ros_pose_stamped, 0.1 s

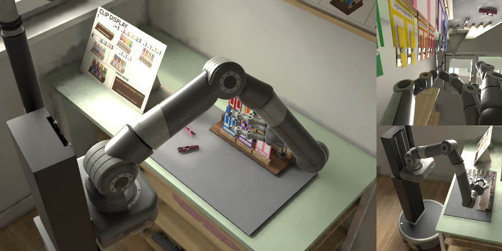R 635 75 216, 2 99 -14, -100 3 7, 2, tips 0 -16 175, 30 94 177, 0 10 177, -30 94 176. Base. Camera -231 -852 1361, 38 61 -69, 84 -54 0
pose: {position: {x: 0.6350, y: 0.0749, z: 0.2156}, orientation: {x: -0.509, y: 0.557, z: 0.474, w: 0.454}}
gripper: {position: 0.0024}
thumb: {thumb_x: 0.0000, thumb_y: -0.0155, thumb_z: 0.1745}
index: {index_x: 0.0303, index_y: 0.0944, index_z: 0.1767}
middle: {middle_x: 0.0000, middle_y: 0.0102, middle_z: 0.1766}
ring: {ring_x: -0.0303, ring_y: 0.0942, ring_z: 0.1759}
base: {forward: 0.0000, left: 0.0000, turn_left: 0.000}

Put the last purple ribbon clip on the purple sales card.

pose: {position: {x: 0.6353, y: 0.0754, z: 0.2061}, orientation: {x: -0.509, y: 0.557, z: 0.472, w: 0.455}}
gripper: {position: 0.0000}
thumb: {thumb_x: 0.0000, thumb_y: -0.0045, thumb_z: 0.1700}
index: {index_x: 0.0303, index_y: 0.0929, index_z: 0.1772}
middle: {middle_x: 0.0000, middle_y: -0.0038, middle_z: 0.1706}
ring: {ring_x: -0.0303, ring_y: 0.0927, ring_z: 0.1769}
base: {forward: 0.0001, left: 0.0000, turn_left: 0.000}
